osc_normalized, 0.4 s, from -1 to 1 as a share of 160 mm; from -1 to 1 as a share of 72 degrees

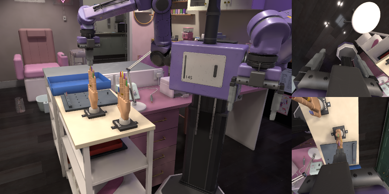R 369 -479 267, 0 0 -100, 87 -50 0, 1. L 504 248 244, 0 0 -100, 0 -100 0, 94. Base. Camera 1115 268 475, -81 -47 -35, -51 86 2

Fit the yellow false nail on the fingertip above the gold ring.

[0.006, -0.003, -0.054, 0.000, 0.000, -0.007, 1.00, 0.000, 0.000, 0.000, 0.000, 0.000, 0.000, -1.00, 0.000, 0.000, 0.000]
